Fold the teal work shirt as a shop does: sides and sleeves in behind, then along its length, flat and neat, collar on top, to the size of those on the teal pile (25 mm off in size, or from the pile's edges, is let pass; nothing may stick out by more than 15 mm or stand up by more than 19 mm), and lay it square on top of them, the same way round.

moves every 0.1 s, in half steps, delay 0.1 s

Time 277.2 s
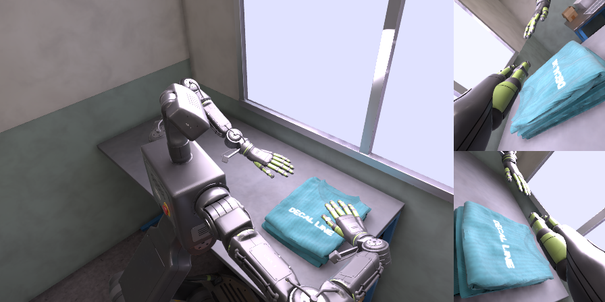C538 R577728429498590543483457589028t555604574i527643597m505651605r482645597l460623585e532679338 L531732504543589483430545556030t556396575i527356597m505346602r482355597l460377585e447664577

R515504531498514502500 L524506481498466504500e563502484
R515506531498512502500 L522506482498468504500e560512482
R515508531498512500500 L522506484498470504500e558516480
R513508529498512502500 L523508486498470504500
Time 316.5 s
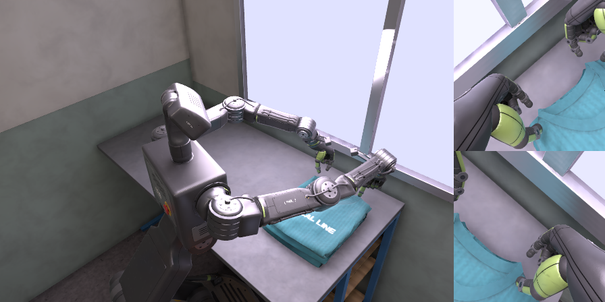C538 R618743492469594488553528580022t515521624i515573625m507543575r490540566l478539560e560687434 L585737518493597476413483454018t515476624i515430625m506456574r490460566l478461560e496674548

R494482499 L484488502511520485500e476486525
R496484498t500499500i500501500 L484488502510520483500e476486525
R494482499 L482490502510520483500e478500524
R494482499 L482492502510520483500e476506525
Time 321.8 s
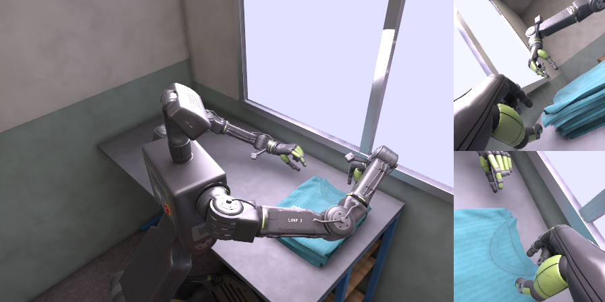C538 R603727483480597490503510599024t515520624i515574625m507543575r490540566l478539560e565693410 L564743531562558447456581538018t515476624i515430625m506456574r490460566l478461560e460699570

L501502488
L503504486
L502506484
L502506484
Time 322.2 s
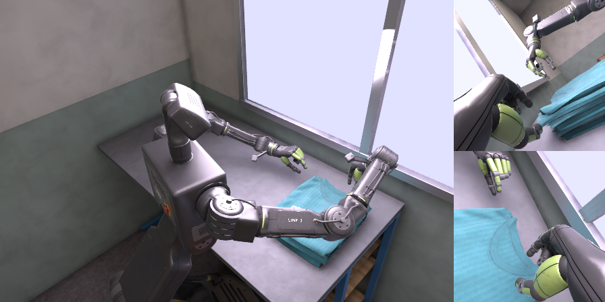C538 R603727483480597490503510599024t515520624i515574625m507543575r490540566l478539560e565693410 L564744528562558447456581538018t515476624i515430625m506456574r490460566l478461560e460700569

L502504484
L504504483
L504504483
L504504483
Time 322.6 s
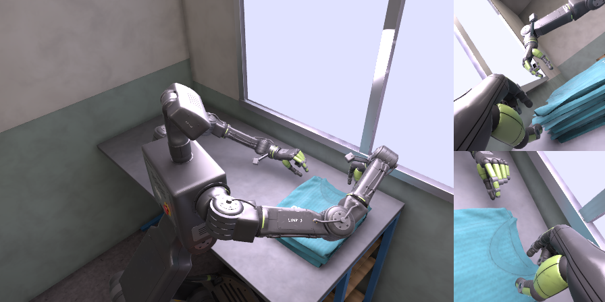C538 R603727483480597490503510599024t515520624i515574625m507543575r490540566l478539560e565693410 L565746525562558447456581537018t515476624i515430625m506456574r490460566l478461560e461702568

L506502483
L507502485
L507502485
L509502485
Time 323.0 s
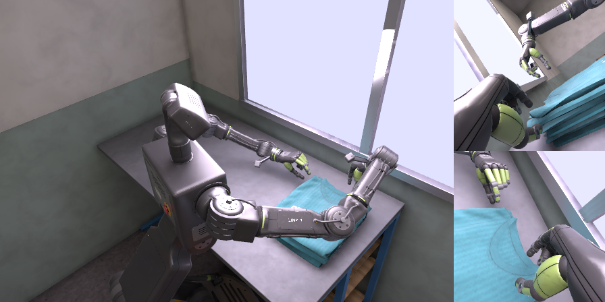C538 R603727483480597490503510599024t515520624i515574625m507543575r490540566l478539560e565693410 L567747522562558447456581537018t515476624i515430625m506456574r490460566l478461560e463703567

L509500485
L509498485
L511498485
L511498487
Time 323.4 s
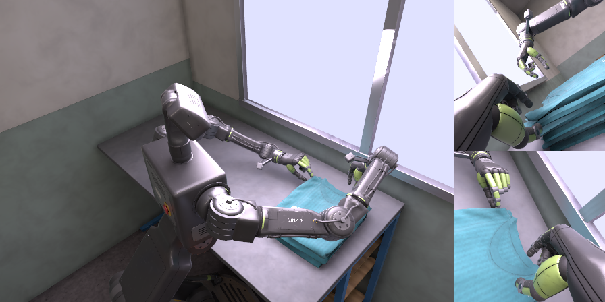C538 R603727483480597490503510599024t515520624i515574625m507543575r490540566l478539560e565693410 L569747518562558447456582537018t515476624i515430625m506456574r490460566l478461560e465704565

L511496487
L509496489
L507496491
L505498493
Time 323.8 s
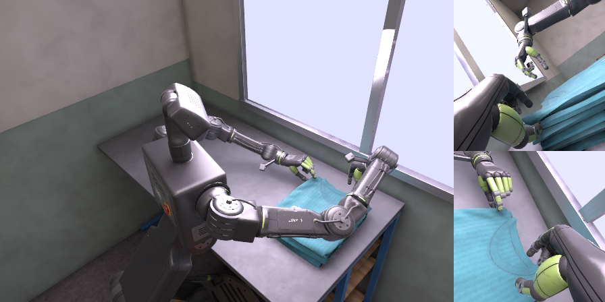C538 R603727483480597490503510599024t515520624i515574625m507543575r490540566l478539560e565693410 L571747516562558447456581537018t515476624i515430625m506456574r490460566l478461560e467705564

L503498494
hold
hold
hold
L496494500
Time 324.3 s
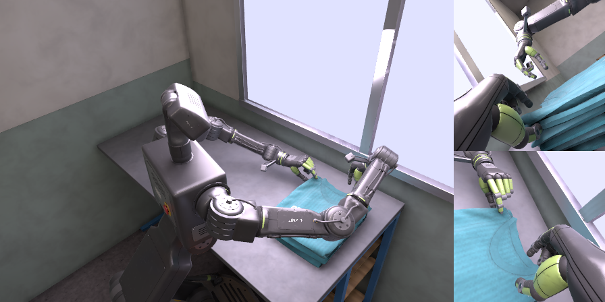C538 R603727483480597490503510599024t515520624i515574625m507543575r490540566l478539560e565693410 L573747515562558447456582537018t515476624i515430625m506456574r490460566l478461560e469705563

L494490503
L496490502
L498492500
Lt500496500i500504500m500500499r500500499l501500499
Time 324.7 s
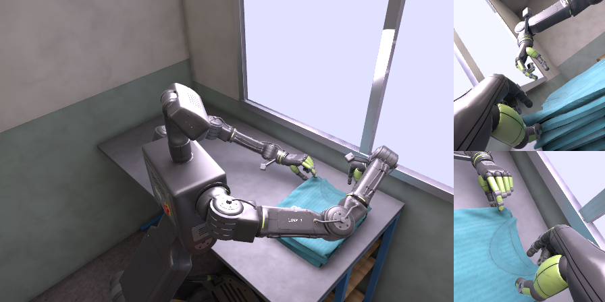C538 R603727483480597490503510599024t515520624i515574625m507543575r490540566l478539560e565693410 L572746516562558447456582537018t515476624i515430625m506456574r490460566l478461560e468704564

L500498498m499500500r500500501l501500500
L500502498i500504500m500500501r500500501
L500502496t500497500i500504500m500500501
L498502498t500497500i500504500
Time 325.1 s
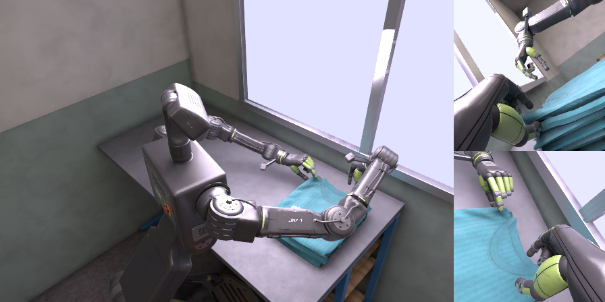C538 R603727483480597490503510599024t515520624i515574625m507543575r490540566l478539560e565693410 L572746515562558447456581537012t515472624i515434625m506457574r490460567l479461559e468704564

L498502498i500504500
Lt500497500
Li500503499m500500499r500500499
Lt500493499i501507498m500500497r500500497l500500498
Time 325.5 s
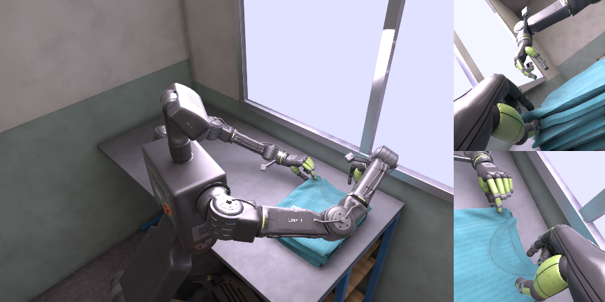C538 R603727483480597490503510599024t515520624i515574625m507543575r490540566l478539560e565693410 L572747515562558447456582537007t515469624i516438625m506457574r490460567l479461560e468705563

L498500500t500493498i501508498
Lm500500497r500500497l501500497
Lt500496499i500504499m500500497r500500497
Lm500500497r500500497l501499497
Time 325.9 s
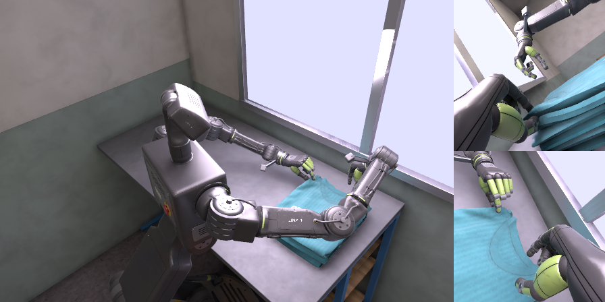C538 R603727483480597490503510599024t515520624i515574625m507543575r490540566l478539560e565693410 L572747515562558447456582537000t515463623i516445624m506456571r490460563l479461557e468705563

Lm500500497r500500497
Lt500496499i500504499m500500497r500500497l500500498
Lm500500497r500499497l500500498
Li501504499m500500497l500500498
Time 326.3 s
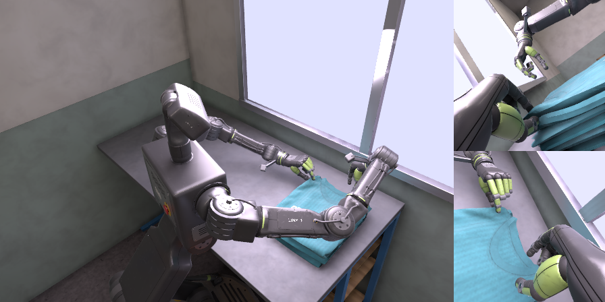C538 R603727483480597490503510599024t515520624i515574625m507543575r490540566l478539560e565693410 L572747515562558447456582537000t515463623i516445624m506456567r490460560l479460554e468705563

Lm500500497r500499498l500499498
Li501504499
Lm500499498r500499498l500499499
Lt500495499l500499499
Li500505499r499499499
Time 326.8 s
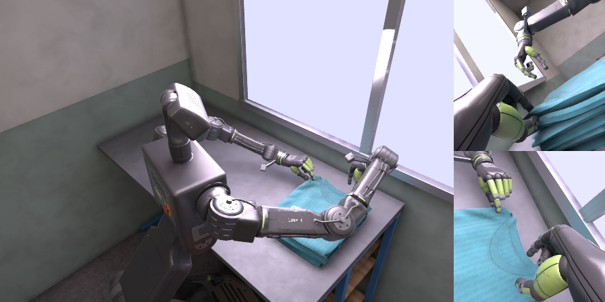C538 R603727483480597490503510599024t515520624i515574625m507543575r490540566l478539560e565693410 L572747515562558447456582537000t515463623i517445624m507455563r490458556l478459551e468705563

L498494500r499498499
L496492500
L496490502t500494498i501506498
L496490502
L494492501
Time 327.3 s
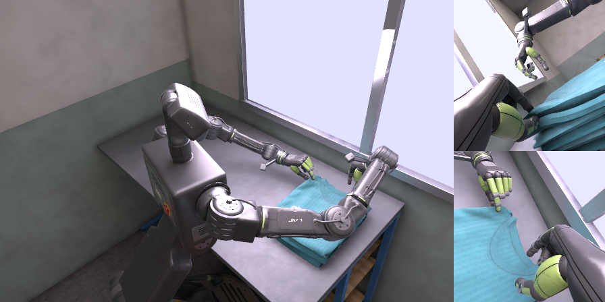C538 R603727483480597490503510599024t515520624i515574625m507543575r490540566l478539560e565693410 L572746516562558447456582537000t515463623i516446625m507455563r490457556l478459551e468704564

L494492501
L496492502
L496492502
hold
